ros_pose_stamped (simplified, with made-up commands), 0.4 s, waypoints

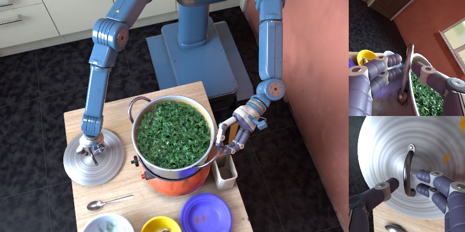R 564 -630 60, 5 -27 -96, -19 94 -28, 25, tips 0 -20 144, 12 22 146, -12 22 146. L 794 -167 402, 53 -83 -19, -46 -47 76, 14, tips 0 15 143, 12 -16 145, -12 -16 145. Camera 1133 -375 1381, -44 8 -90, 24 97 -3
right_pose: {position: {x: 0.5635, y: -0.6304, z: 0.0597}, orientation: {x: -0.097, y: 0.985, z: -0.140, w: 0.013}}
right_gripper: {position: 0.0250}
right_thumb: {thumb_x: 0.0000, thumb_y: -0.0203, thumb_z: 0.1438}
right_index: {index_x: 0.0115, index_y: 0.0218, index_z: 0.1456}
right_middle: {middle_x: -0.0115, middle_y: 0.0218, middle_z: 0.1456}
left_pose: {position: {x: 0.7941, y: -0.1668, z: 0.4017}, orientation: {x: 0.770, y: -0.047, z: 0.375, w: 0.514}}
left_gripper: {position: 0.0140}
left_thumb: {thumb_x: 0.0000, thumb_y: 0.0153, thumb_z: 0.1431}
left_index: {index_x: 0.0115, index_y: -0.0158, index_z: 0.1449}
left_middle: {middle_x: -0.0115, middle_y: -0.0158, middle_z: 0.1449}

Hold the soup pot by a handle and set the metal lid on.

right_pose: {position: {x: 0.5649, y: -0.6354, z: 0.0428}, orientation: {x: -0.097, y: 0.985, z: -0.140, w: 0.016}}
right_gripper: {position: 0.0340}
right_thumb: {thumb_x: 0.0000, thumb_y: -0.0261, thumb_z: 0.1458}
right_index: {index_x: 0.0115, index_y: 0.0253, index_z: 0.1464}
right_middle: {middle_x: -0.0115, middle_y: 0.0253, middle_z: 0.1464}
left_pose: {position: {x: 0.8007, y: -0.1763, z: 0.3992}, orientation: {x: 0.770, y: -0.046, z: 0.376, w: 0.514}}
left_gripper: {position: 0.0246}
left_thumb: {thumb_x: 0.0000, thumb_y: 0.0223, thumb_z: 0.1458}
left_index: {index_x: 0.0115, index_y: -0.0198, index_z: 0.1469}
left_middle: {middle_x: -0.0115, middle_y: -0.0198, middle_z: 0.1469}
